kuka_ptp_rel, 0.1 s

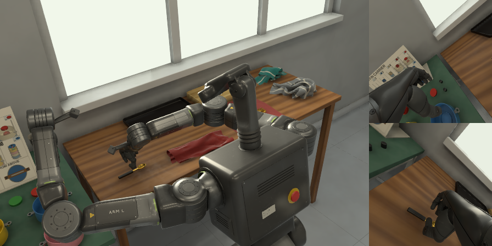R joints 105 -16 -92 68 -124 84 -95, 538 207 39, 0 0 -100, 100 2 0, 12, tips 18 28 107, 18 66 108, 7 44 74, -10 41 66, -22 39 59. L joints 108 72 -62 88 81 -87 14, 546 463 222, 1 0 -100, -100 0 -1, 72, tips 15 -3 125, 21 -90 126, 4 -91 125, -13 -91 122, -28 -93 108. Torso joints 147. Base. Camera -510 584 937, 71 -44 -55, -56 -83 -6

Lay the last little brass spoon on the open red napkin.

R: PTP_REL {A1 -0.20, A2 -0.09, A3 -0.19, A4 -0.12, A5 -0.14, A6 -0.17, A7 0.09}
L: GRIP(72.1)
